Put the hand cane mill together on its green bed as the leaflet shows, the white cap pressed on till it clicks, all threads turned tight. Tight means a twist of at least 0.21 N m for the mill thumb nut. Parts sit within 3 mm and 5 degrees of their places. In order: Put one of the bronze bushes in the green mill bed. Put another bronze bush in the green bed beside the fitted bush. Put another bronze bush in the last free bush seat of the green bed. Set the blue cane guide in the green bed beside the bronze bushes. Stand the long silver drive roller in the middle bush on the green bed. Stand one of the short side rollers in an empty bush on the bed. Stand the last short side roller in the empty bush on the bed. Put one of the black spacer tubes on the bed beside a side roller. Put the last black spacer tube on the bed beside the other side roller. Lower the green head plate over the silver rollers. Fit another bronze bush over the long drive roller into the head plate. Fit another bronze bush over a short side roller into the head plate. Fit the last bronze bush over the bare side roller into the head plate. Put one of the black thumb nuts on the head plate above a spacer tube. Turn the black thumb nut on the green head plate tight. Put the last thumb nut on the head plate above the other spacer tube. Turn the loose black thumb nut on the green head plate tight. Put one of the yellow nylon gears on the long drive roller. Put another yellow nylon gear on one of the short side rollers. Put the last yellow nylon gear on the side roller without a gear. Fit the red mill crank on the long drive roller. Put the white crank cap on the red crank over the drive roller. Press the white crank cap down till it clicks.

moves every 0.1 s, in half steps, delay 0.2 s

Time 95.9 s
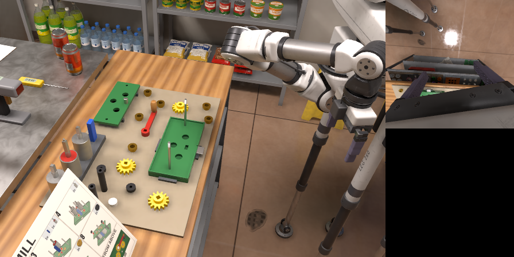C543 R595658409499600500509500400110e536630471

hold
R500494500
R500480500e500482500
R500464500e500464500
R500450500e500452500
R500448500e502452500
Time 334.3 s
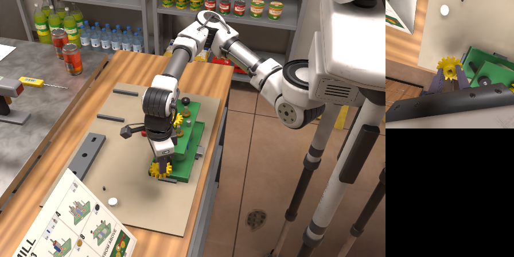C543 R484696423500600500468500595029e517635508

R533450600502554499500
R534468597500552500500
R530484590500548500500
R525500570502538499500
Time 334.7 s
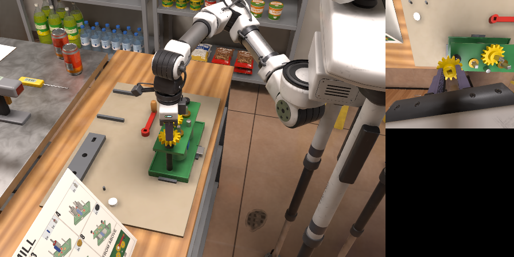C543 R490683441500600500501500600029e537628519

R516518548502526499500
R508528525502514499500
R503528510
R499518503
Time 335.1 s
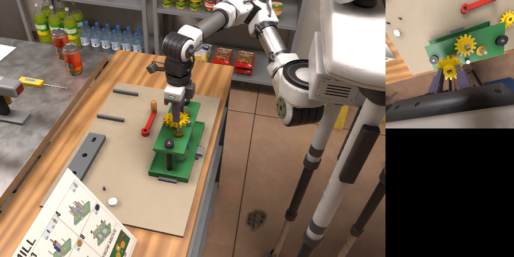C543 R495682456500600500528499596029e553627526

hold
R499502498
hold
hold
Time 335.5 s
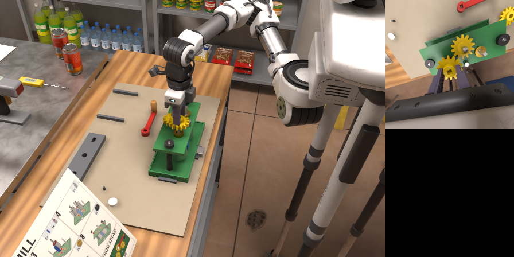C543 R496686457501600501531499595029e554629526

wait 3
R500502500
R501506502
R500510500
R500512500
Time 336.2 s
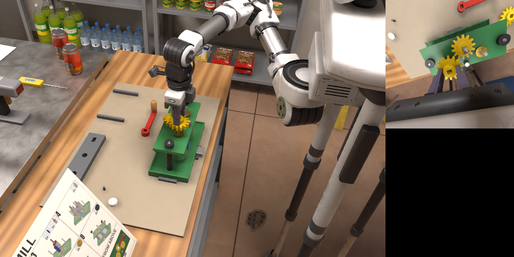C543 R496686457501600501531499595029e553629526

R500512500e496514505
R501512502e498514505
R500512500
R500512500
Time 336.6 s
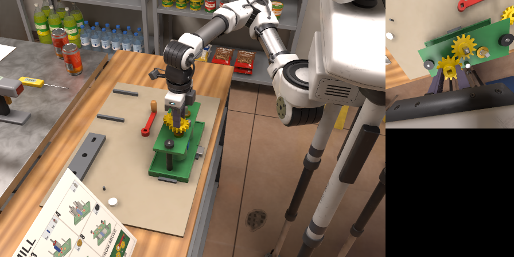C543 R496689457501600501531499595029e553630527

R500512500
R500510500
R500510500
R500512500
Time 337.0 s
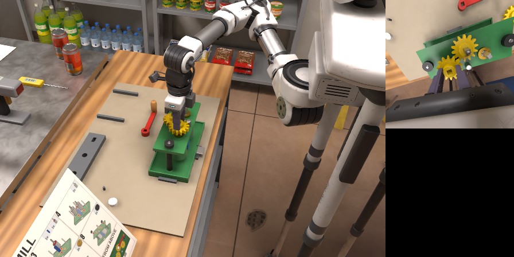C543 R496691457500600501531499595029e553632527

R500512500
R502512499
R502510499
R500512500
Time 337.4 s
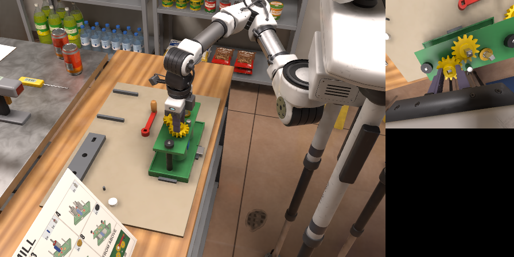C543 R496693457501600501531499595029e552632527

R500508500
hold
R500502500
hold
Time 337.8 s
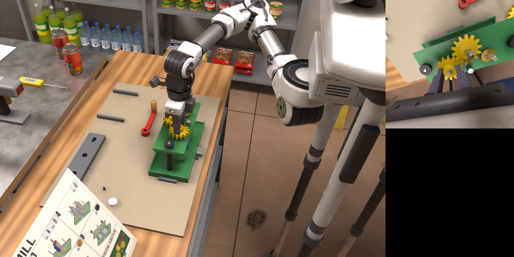C543 R496695457500600501531499595029e552633528

hold
R500502500500500500513
hold
hold
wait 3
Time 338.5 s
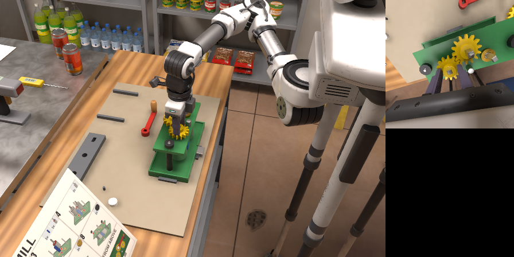C543 R496695457500600501531499595041e552633528

R500490500
R501474502
R499454512500498500500
R499434530500494500500
R501434558500490500500
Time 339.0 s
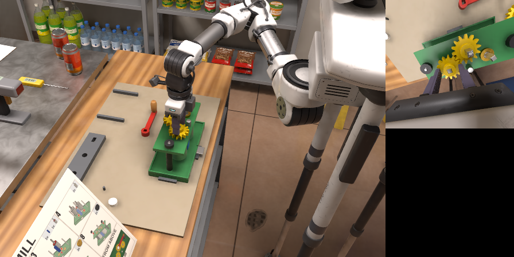C543 R496693457500600501531499595042e552632527

R500450588500484500500
R500476610499480498500
R500500619499478498500
R500520619500478500500
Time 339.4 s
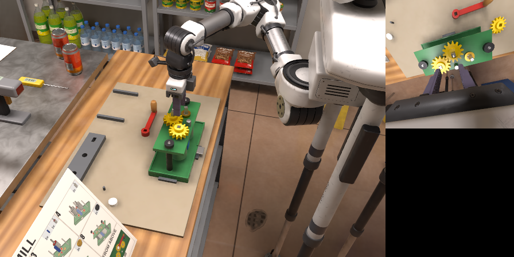C543 R496681468500600501524499597042e562631529

R499534617501478502500
R499546613501478502500e549554513
R500554610500478500500e541556510
R499564604502480499500
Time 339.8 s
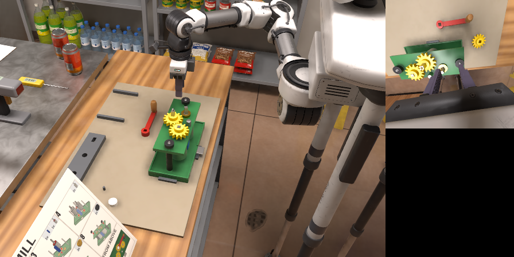C543 R495684492501600500509500600042e575640533

R498572598502482499500
R499580586503484501500
R500586570501486502500
R501584549501490502500
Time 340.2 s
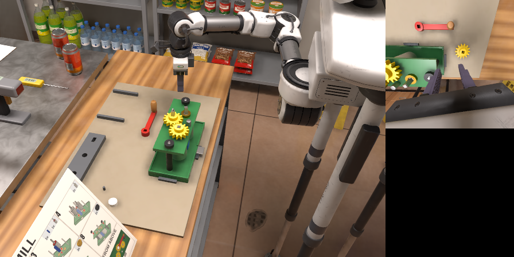C543 R495696513501600499495501600042e582650535

R499574528500494500500
R499556512
R499538503
R500522500
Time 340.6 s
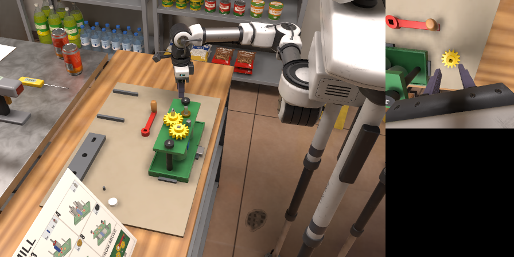C543 R495712524501600499487501599042e585659535

hold
hold
hold
R500514500
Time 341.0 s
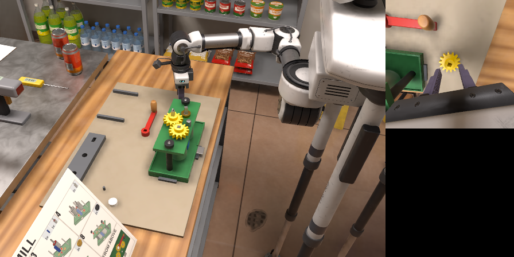C543 R495718524501600499487501599042e585662535

R499530498
R499540498
R499538498
R500530500
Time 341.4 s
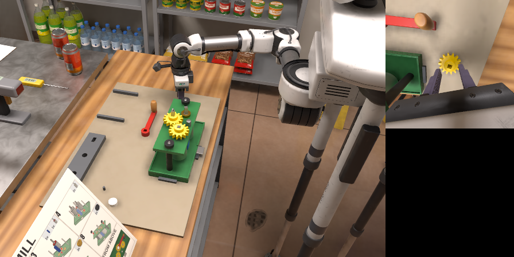C543 R495722524501600499487501599042e585663535

R500520500
R500510500
hold
hold
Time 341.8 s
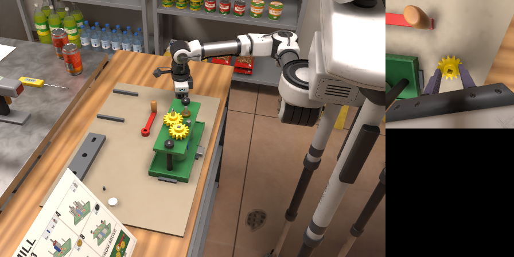C543 R495727524501600499487501599042e585666535

R500500500
hold
R500500500501500502460
R500500500501500502460
R500500500500500500460e497508499
R500500500500500500465
hold
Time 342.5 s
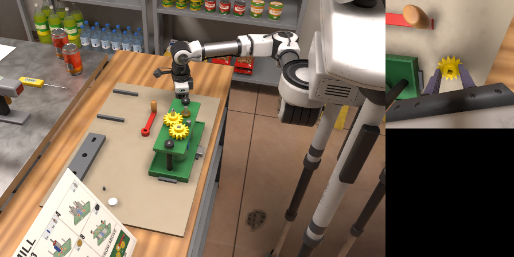C543 R495728524500600500487500599035e585666535

hold
R500490500
R500474500
R500448500
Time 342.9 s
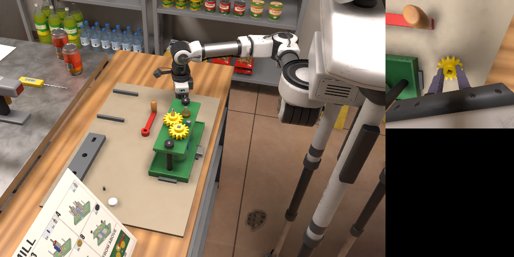C543 R495728524500600500487500599029e585667535

R502418499
R502396490499506498500
R503386476499516498500
R504388455500528500500
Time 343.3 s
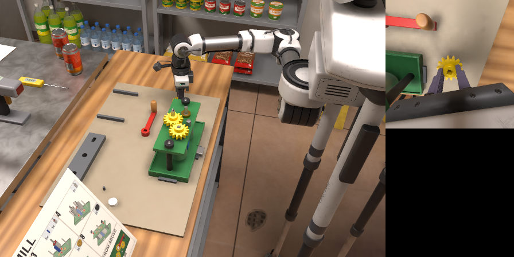C543 R495718524500600500487500599029e585662535

R506396436500540500500
R508410419499550498500
R511426407499558498500
R512440401499562498500
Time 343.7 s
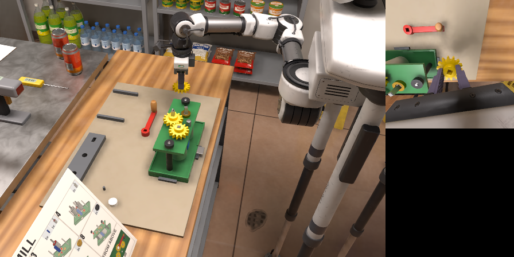C543 R496696516500600500505500600029e584650535

R513454399498566501500
R512470401498562501500e479456490
R512484413498556501500
R507500431497544499500
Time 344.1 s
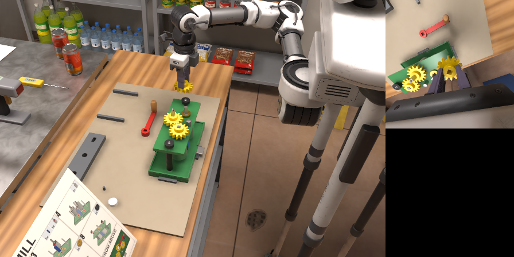C543 R499683496500600500546500589029e580638533

R505516453497530499500
R501526472500518500500
R501526488500508500500
R501518497
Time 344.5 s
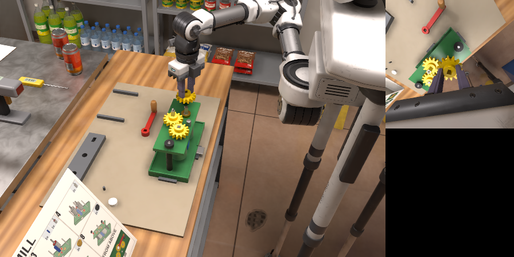C543 R501682482500600500571500570029e576632531

hold
hold
hold
hold
